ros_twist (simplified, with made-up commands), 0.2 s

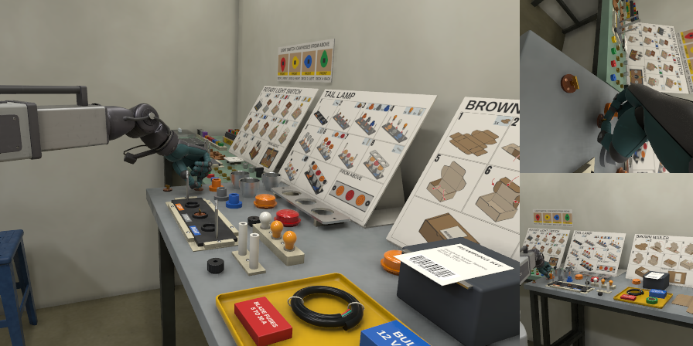R 589 502 14, 52 -22 -83, 39 92 1, 0, tips 17 39 104, 21 52 102, 7 32 72, -8 28 67, -17 31 58. Base. Camera 638 -459 282, 10 97 -23, 100 -9 3

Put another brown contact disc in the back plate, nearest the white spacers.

twist: {linear: {x: 0.066, y: -0.086, z: 0.084}, angular: {x: 0.00, y: -0.01, z: -0.36}}
gripper: {position: 0.000}
thumb: {thumb_x: 0.000, thumb_y: 0.000, thumb_z: 0.000}
index: {index_x: 0.000, index_y: 0.000, index_z: 0.000}
middle: {middle_x: 0.000, middle_y: 0.003, middle_z: -0.005}
ring: {ring_x: 0.000, ring_y: 0.000, ring_z: 0.000}
little: {little_x: 0.000, little_y: 0.000, little_z: 0.000}
cmd_vel: {linear: {x: 0.000, y: 0.000}, angular: {z: 0.00}}
